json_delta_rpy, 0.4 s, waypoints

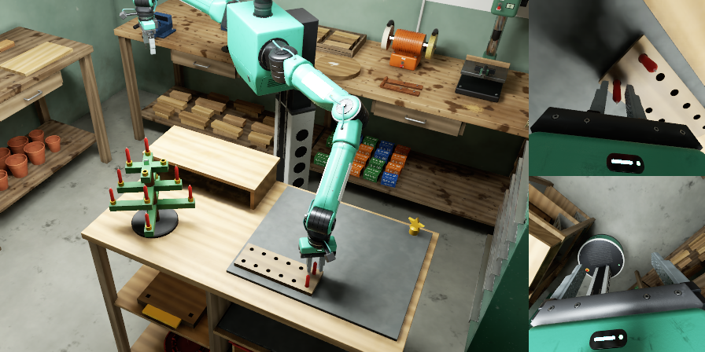R 462 -279 368, 0 0 -100, 0 -100 0, 110. L 248 882 55, 0 0 -100, 95 -30 0, 28. Base. Camera 881 1820 1319, -33 -71 -62, -91 41 2

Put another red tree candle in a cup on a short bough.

{"right": {"position": {"x": -0.2, "y": -0.1, "z": 0.1}, "rotation": {"roll": 0.1, "pitch": 0.0, "yaw": 0.0}}, "left": {"position": {"x": 0.4, "y": 0.3, "z": 0.4}, "rotation": {"roll": 0.0, "pitch": -0.1, "yaw": 0.0}, "grip": 0.00}}
